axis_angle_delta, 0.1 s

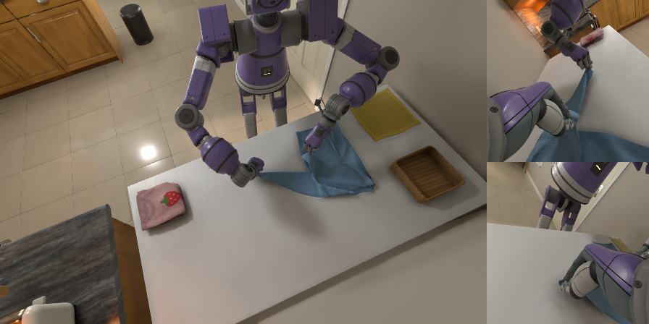R 420 -129 847, 0 -1 -100, -82 57 0, 0, tips 16 40 123, 17 55 124, 7 45 63, -10 44 56. L 382 126 918, 3 -3 -100, -64 76 -4, 0, tips 15 -41 123, 17 -55 124, 7 -45 63, -10 -43 56. Base. Camera 888 -149 1833, -47 -2 -88, 13 99 -9

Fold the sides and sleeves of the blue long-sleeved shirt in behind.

right position: 0.0 0.0 0.1; rotation: -0.55 -0.83 -0.08 0.1; thumb: 0.4 3.3 -1.8; index: 0.6 -3.1 -1.8; middle: 0.0 0.0 0.0; ring: 0.0 0.0 0.0
left position: 0.0 0.0 0.1; thumb: 0.5 -3.2 -1.7; index: 0.6 3.0 -1.7; middle: 0.0 0.0 0.0; ring: 0.0 0.0 0.0
